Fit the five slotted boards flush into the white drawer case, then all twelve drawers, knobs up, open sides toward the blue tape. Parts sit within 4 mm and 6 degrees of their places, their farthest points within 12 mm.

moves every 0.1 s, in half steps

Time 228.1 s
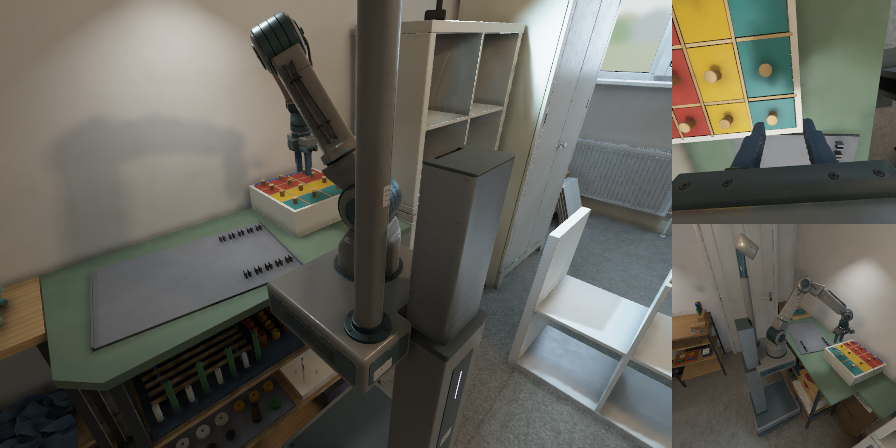C528 R469599532500600499564499423042e469499455

done
